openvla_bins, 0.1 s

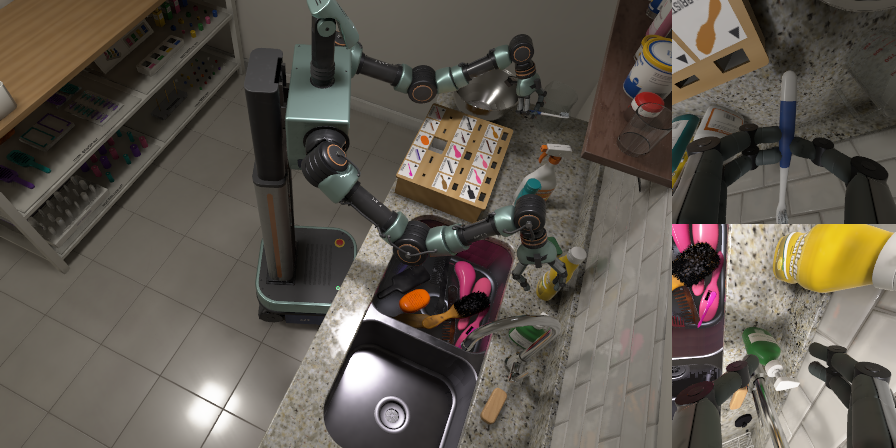R 535 157 1232, 34 78 53, 92 -15 -37, 54, tips 0 -36 146, 12 35 146, -12 35 146. L 661 -366 1576, 41 71 57, 73 -63 26, 7, tips 0 14 129, 12 -10 130, -12 -9 130. Base. Camera 2193, 4 -55 -84

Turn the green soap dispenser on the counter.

128 135 122 120 107 135 109 128 128 128 128 128 128 128 128 128 128 128 128 128 128 128 0 128 128 128 128 128 128 128 128 128 128 128 128
